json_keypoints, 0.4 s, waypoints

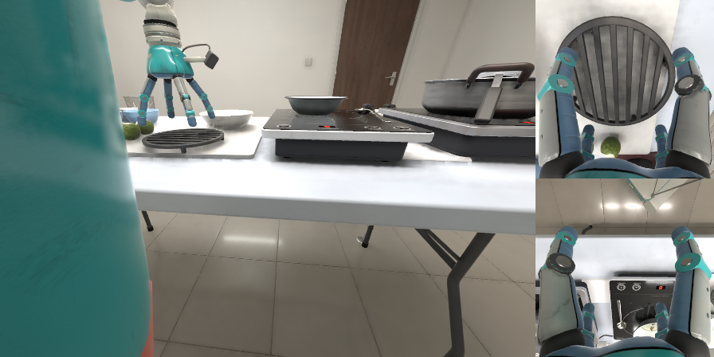R 413 70 979, 0 0 -100, 0 100 0, 126, tips 0 -73 123, 72 0 123, 0 72 123, -72 0 123. L 251 517 823, 0 1 -100, 2 -100 -1, 126, tips 0 73 123, 73 0 123, 0 -73 123, -73 0 123. Camera 138 71 876, 57 69 -44, 77 -63 0
{"right": {"points": [413.3, 70.2, 1099.1, 412.8, -2.6, 978.9, 412.8, 143.5, 979.2], "thumb": [0.0, -72.6, 123.2], "index": [72.4, 0.0, 123.3], "middle": [0.0, 72.4, 123.3], "ring": [-72.4, 0.0, 123.3]}, "left": {"points": [250.2, 515.8, 942.6, 252.1, 443.5, 822.2, 249.4, 589.6, 823.0], "thumb": [0.0, 72.7, 123.1], "index": [72.8, 0.0, 123.1], "middle": [0.0, -72.8, 123.1], "ring": [-72.8, 0.0, 123.1]}}

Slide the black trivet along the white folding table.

{"right": {"points": [413.4, 70.0, 1098.9, 412.9, -2.8, 978.7, 412.8, 143.3, 979.0]}, "left": {"points": [246.8, 517.8, 935.9, 249.1, 445.8, 815.3, 245.7, 591.8, 816.5]}}
